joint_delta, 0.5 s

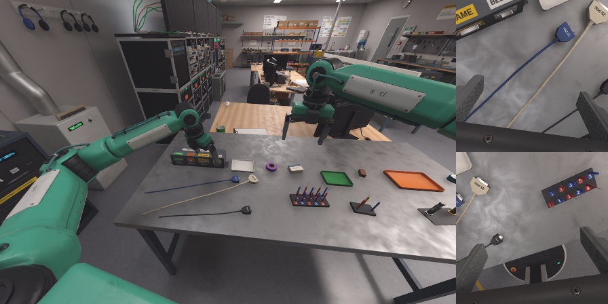R joints 109 24 -94 79 -74 97 -124, 654 -99 321, 0 0 -100, 0 -100 0, 110. L joints 74 52 -63 105 81 -91 26, 615 260 196, 21 -17 -96, -40 -91 7, 110. Torso joints 652. Camera 140 25 607, 77 22 -60, 28 -96 0

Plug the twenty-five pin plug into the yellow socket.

L510492492499498499500500
